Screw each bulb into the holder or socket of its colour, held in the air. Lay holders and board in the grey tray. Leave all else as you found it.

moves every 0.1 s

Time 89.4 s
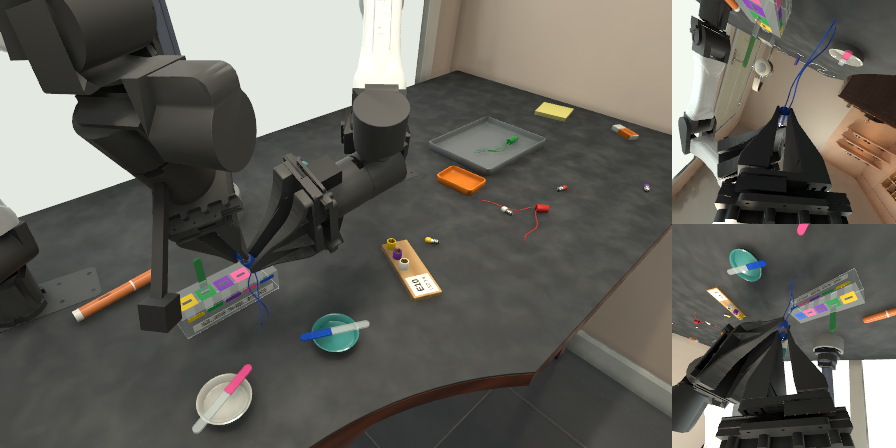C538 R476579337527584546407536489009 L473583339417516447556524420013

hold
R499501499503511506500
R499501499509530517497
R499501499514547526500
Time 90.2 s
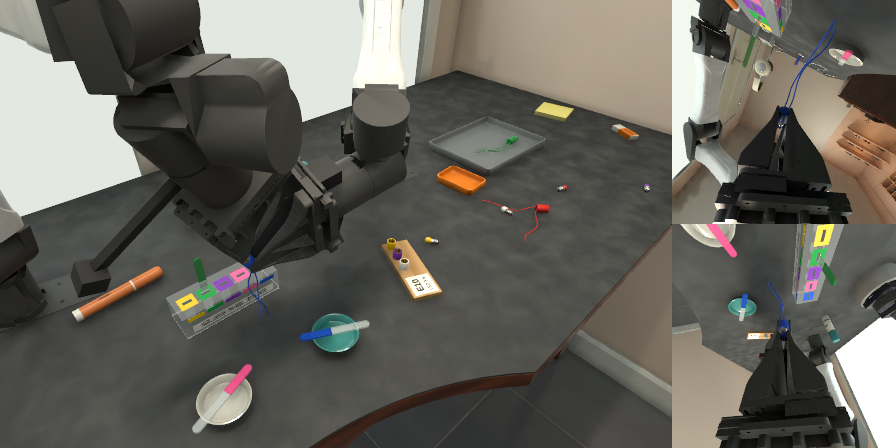C538 R476580337528584546430485570009 L473583339417516447556524420013

R498501500517557532500
R498500500517557532500
R498500500518556532500
R498500501518556531500
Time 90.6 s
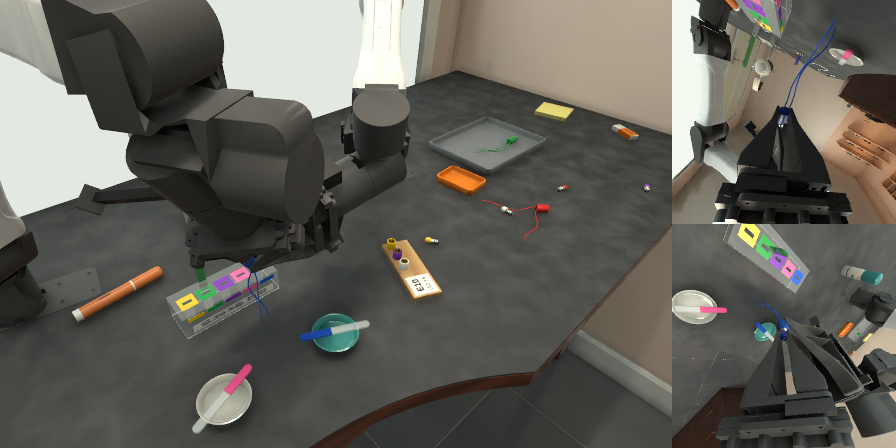C538 R475580337527585545505451587009 L473583339417515447555523420013

R498500501517556531500
R498500501517557531500
R499500500518556531500
R499500500518556531500
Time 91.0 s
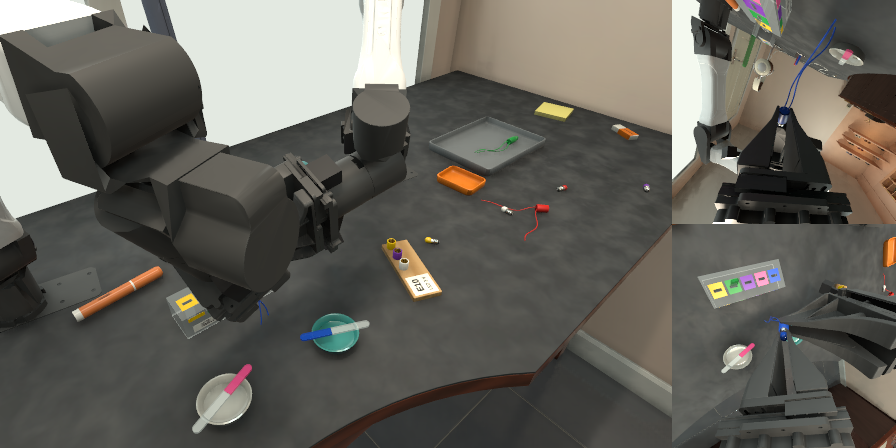C538 R475580337527585545577453544009 L473582339417515447555523420013

R499500500518556531500
R499499500517556531500
R500499500517556531500
R500499500517556530500
